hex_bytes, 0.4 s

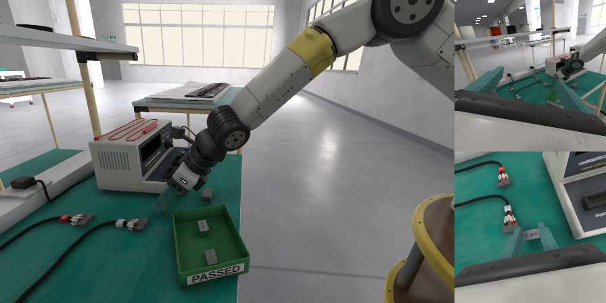R -158 325 457, -62 78 8, 12 0 99, 34. L 125 39 42, -81 7 58, 57 34 75, 110. Camera 365, 1 37 93, 100 -3 0

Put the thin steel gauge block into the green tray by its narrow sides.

88879E6B3800800800FF3800800800800800800000
